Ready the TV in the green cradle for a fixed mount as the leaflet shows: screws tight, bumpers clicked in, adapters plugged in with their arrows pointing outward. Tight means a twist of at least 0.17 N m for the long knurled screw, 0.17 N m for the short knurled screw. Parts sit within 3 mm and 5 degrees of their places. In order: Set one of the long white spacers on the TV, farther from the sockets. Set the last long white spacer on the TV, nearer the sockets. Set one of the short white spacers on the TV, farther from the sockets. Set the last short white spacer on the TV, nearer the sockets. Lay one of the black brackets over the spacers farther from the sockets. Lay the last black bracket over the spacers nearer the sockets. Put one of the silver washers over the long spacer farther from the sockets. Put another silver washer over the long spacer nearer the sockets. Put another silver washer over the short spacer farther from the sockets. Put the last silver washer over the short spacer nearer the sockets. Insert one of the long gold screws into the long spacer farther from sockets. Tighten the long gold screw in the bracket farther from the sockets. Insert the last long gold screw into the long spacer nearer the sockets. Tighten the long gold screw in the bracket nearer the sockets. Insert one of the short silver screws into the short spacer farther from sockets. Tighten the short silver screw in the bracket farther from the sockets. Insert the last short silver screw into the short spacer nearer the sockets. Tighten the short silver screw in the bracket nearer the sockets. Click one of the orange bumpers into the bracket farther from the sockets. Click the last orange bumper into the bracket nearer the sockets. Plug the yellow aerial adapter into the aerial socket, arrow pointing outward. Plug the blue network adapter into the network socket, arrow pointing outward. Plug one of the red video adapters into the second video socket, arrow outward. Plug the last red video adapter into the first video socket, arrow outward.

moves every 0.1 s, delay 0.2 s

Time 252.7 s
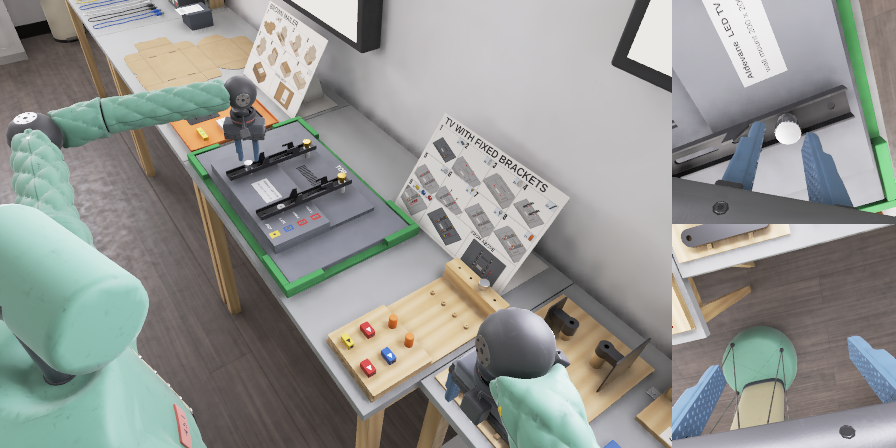C544 R554682334500600500554500416110e566657212 L440724555499600501400499502034e323674506

L545499467500484500500
L544498466500484500500
L544498467500485500500e549536510
L544498467500485499500e547520510
L544498467499485499500e543505511
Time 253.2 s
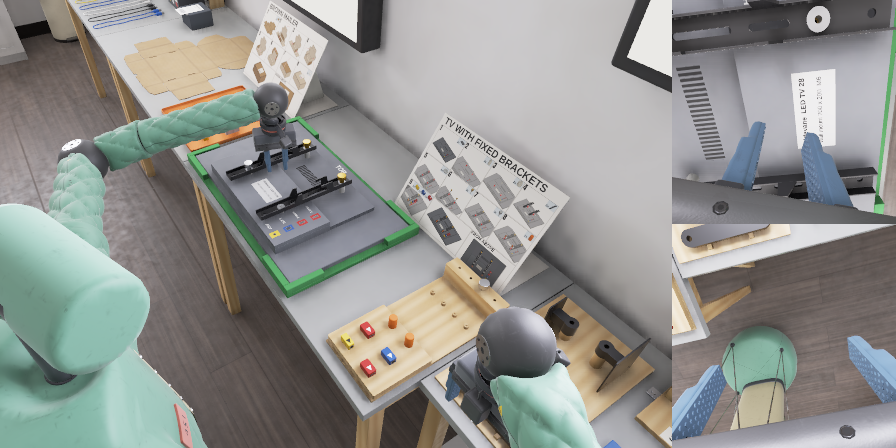C544 R554682334500600500554500416110e567657213 L463722538499600501403500474034e343697512

L544498467499484500500e543499511
L544498467500485500500e546498510
L545498467500485499500e547500508
L543498468500484499500e548499506
L544498467500484500500e548494506
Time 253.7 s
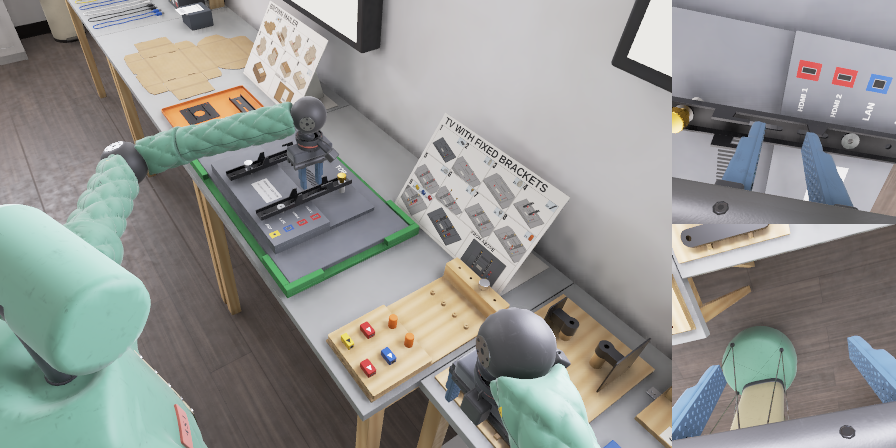C544 R554682334500600500554500416110e567657212 L488722520500600500415500448034e366700517

L545498467500484500500e551494504
L545498467500485499500e551495502
L543498467500485499500e549494500
L542498468500485500500e551499497
L544498468499484500500e552493496
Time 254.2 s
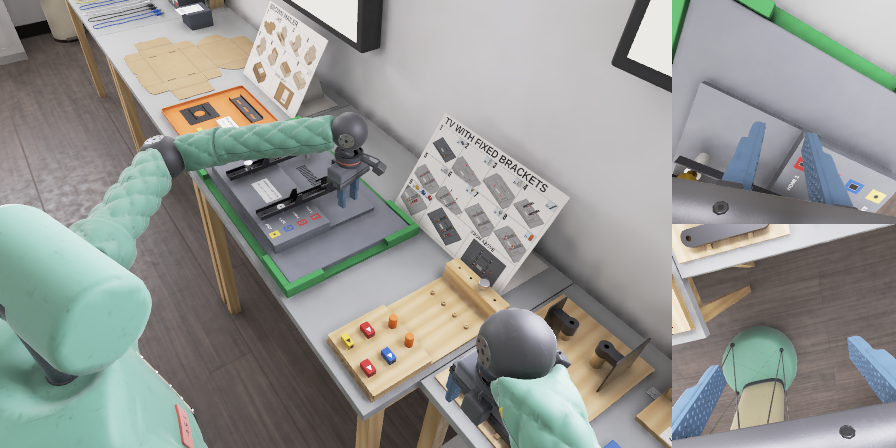C544 R554682334500600500554500416110e566657212 L512722503500600500434500425034e391697520

L544499468499485499500e551493494
L544498468500485499500e554500490
L543499468500485500500e555503487
L543498468500484500500e551490488
L543498468500484499500e551488486
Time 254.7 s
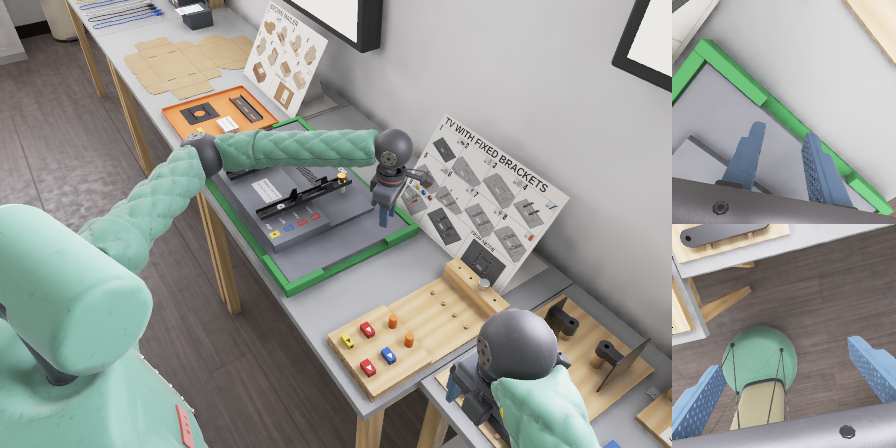C544 R554682334500600500554500416110e566657212 L536722485500600500458500409034e417694517

L544498468500484499500e552496482
L544499467500485499500
L543498468500485499500
L543499469500485500500
L544498469500484500500
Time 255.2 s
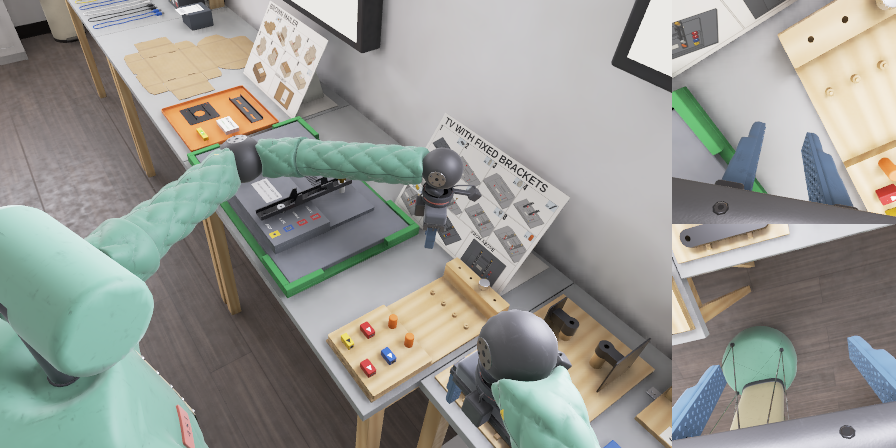C544 R554682334500600500554500416110e566657212 L563721465500600500489500401034e449691506

L542499469500485499500e548500470
L539505471500486499500e542500471
L533512476500487499500e537506472
L520517485500492499500e523512480
L507518494e510511490
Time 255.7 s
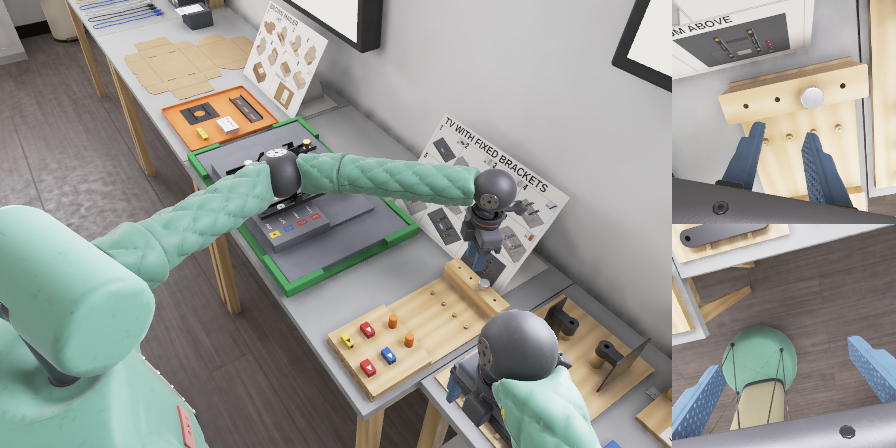C544 R554682334500600500554500416110e567657213 L584723450499600500515500401034e468690494

L500511500e505506495
L498503501e504504496
Le506503495
hold
hold
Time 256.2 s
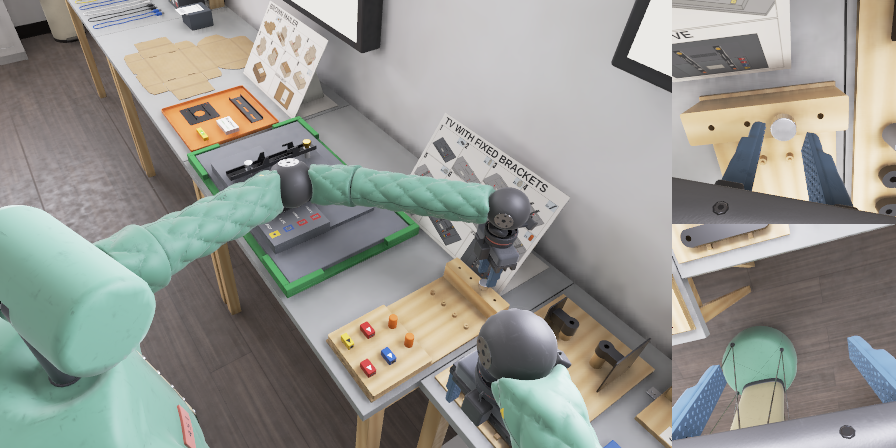C544 R554682334500600500554500416110e567657213 L590730446500600500522499403034e472693490

hold
L498498501
L497498502
L497499502
hold
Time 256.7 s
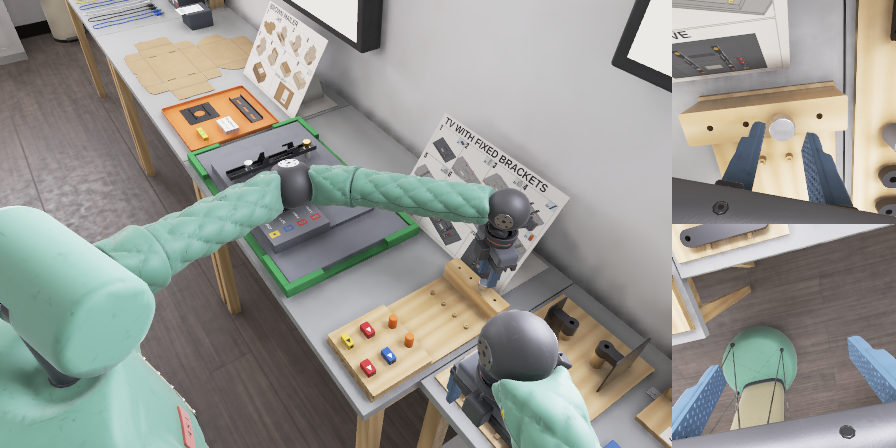C544 R554682334500600500554500416110e567657213 L590730446500600500522500402034e472694490

hold
L499499500
L499506499
L498513499
L498515499
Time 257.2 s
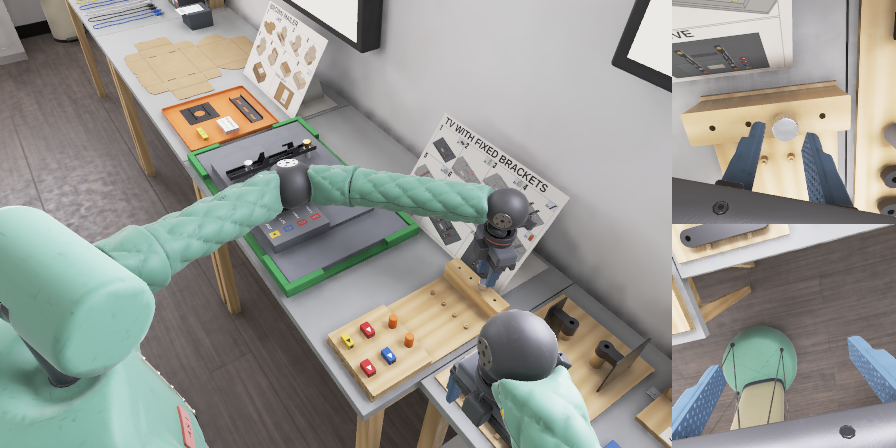C544 R554682334500600500554500416110e567657213 L590730446500600500522500402034e472694490

L499512500
L499507500
hold
hold
L499498500500500500480
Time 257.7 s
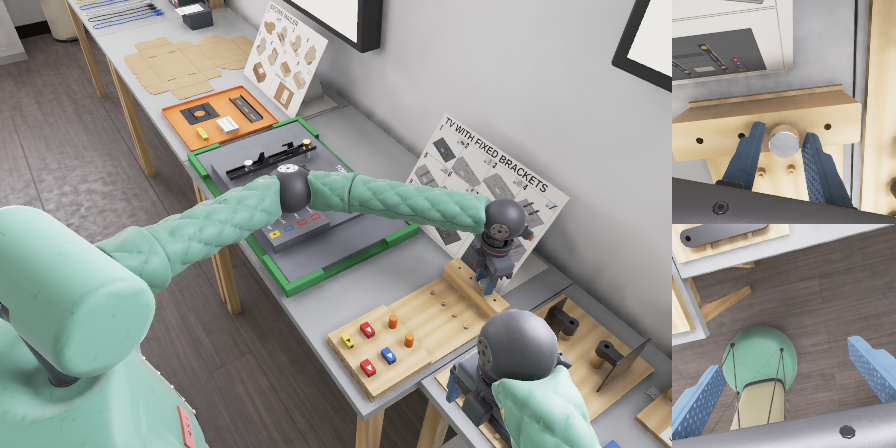C544 R554682334500600500554500416110e567657213 L590737446500600500522500402034e471698490

hold
hold
hold
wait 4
L498486500
L498472500
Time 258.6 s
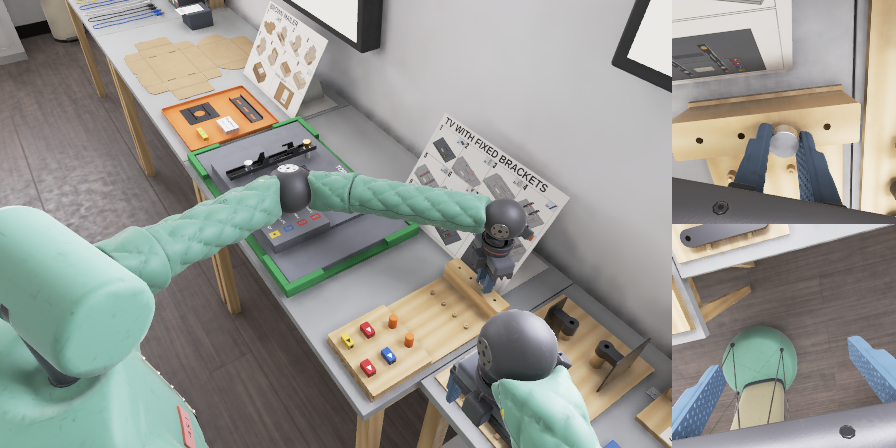C544 R554682334500600500554500416110e567657213 L590737446500600500522500402023e472698490

L495459502
L490453504500499500500e503478502
L481457510500494500500e493479509
L470468515500489500500e480476518
L460483521500485500500e470484523
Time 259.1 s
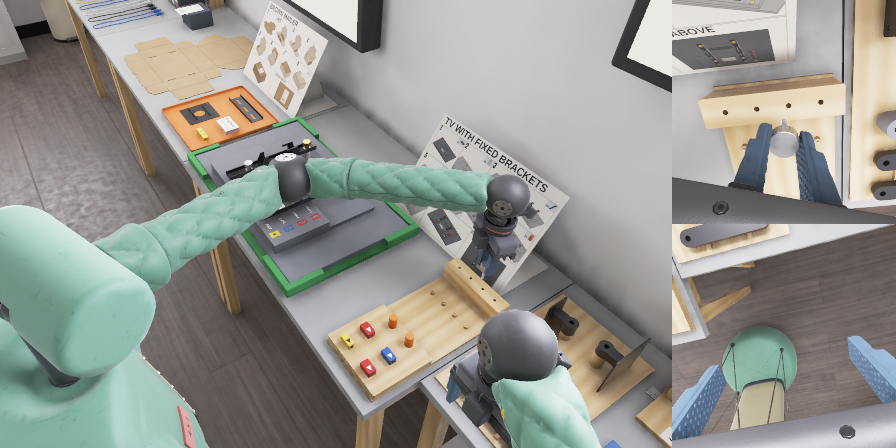C544 R554682334500600500554500416110e567657213 L587719447500600500524500403023e471690491

L454491525500482500500e464494524
L451498526499482501500
L451499526499482501500
L451499525500482500500
L450499526500482500500
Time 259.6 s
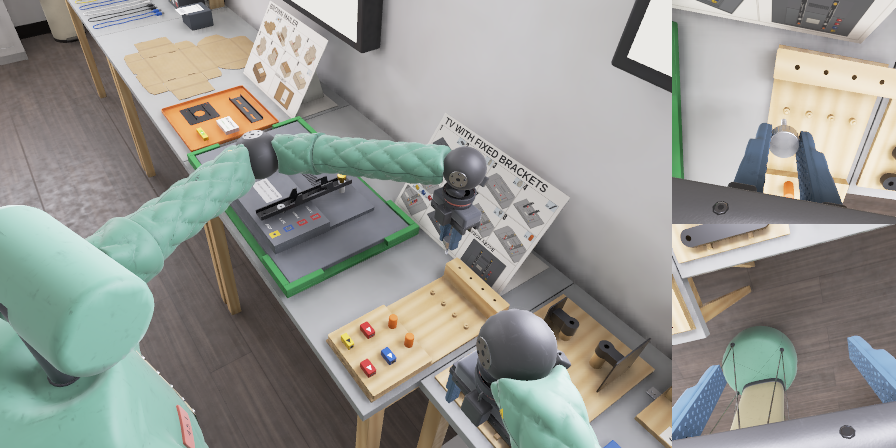C544 R554682334500600500554500416110e566657212 L562713461500600500555500416023e447684508

L450498526500482501500e454502517
L451499526500482501500e454500515
L451499526500482500500e453500513
L451500525500483500500
L450499526500482500500
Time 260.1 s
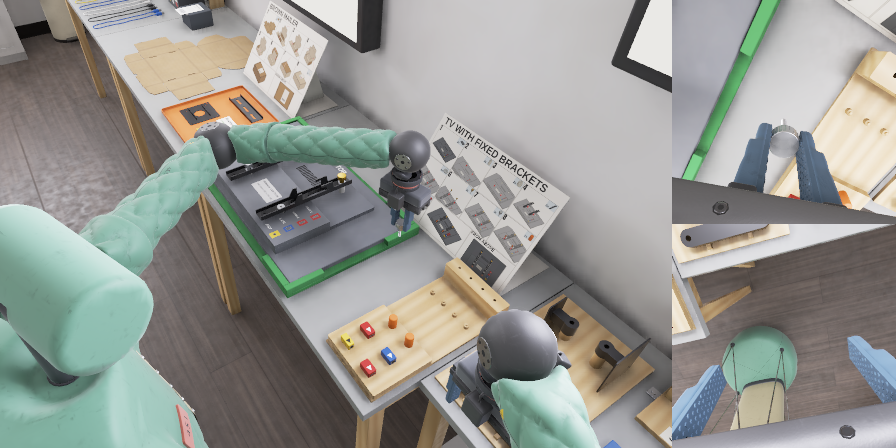C544 R554682334500600500554500416110e566657212 L538713474500600500578500437023e425685516

L452498525499482501500
L452498526499482501500
L451499526500483500500
L451499525500483500500
L451499525500482500500e451494498
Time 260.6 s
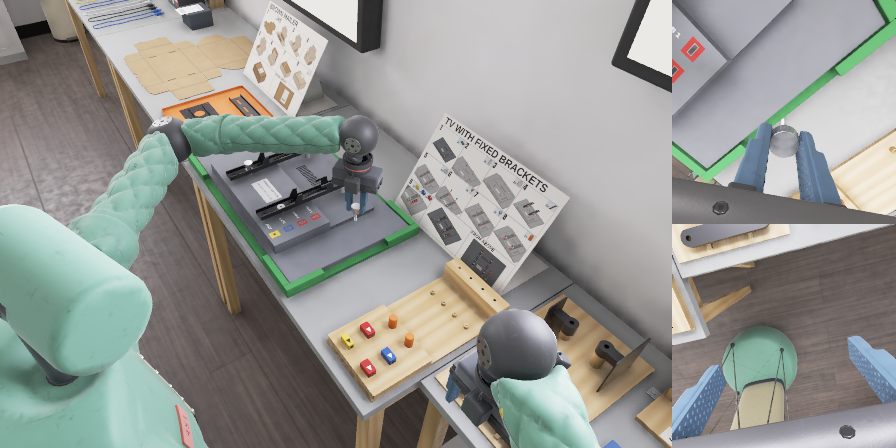C544 R554682334500600500554500416110e566657212 L512713489500600500594500467023e396685521

L452499525500482500500e451493496
L451498525500482500500e450493494
L451498525500482501500e451492492
L451498525500483501500
L454498524500483500500
